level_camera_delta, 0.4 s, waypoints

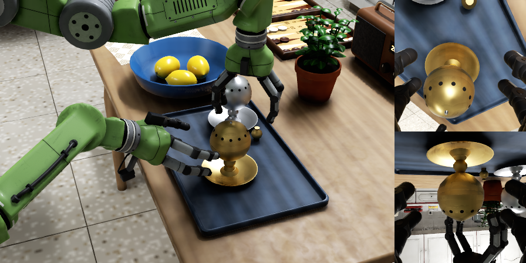R -12 649 859, 74 51 44, -51 0 86, 95, tips 19 -56 147, 18 55 147, -18 55 147, -18 -55 147. L 96 618 956, -1 100 0, 95 1 -31, 92, tips 19 54 147, 18 -54 147, -18 -54 147, -18 54 147. Camera 754, -1 58 82, 100 1 0

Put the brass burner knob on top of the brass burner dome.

R500499501500500499500t500500500i500500500m500500500r500500500 L532561547500466499501t500500500i500500500m500500500r500500500
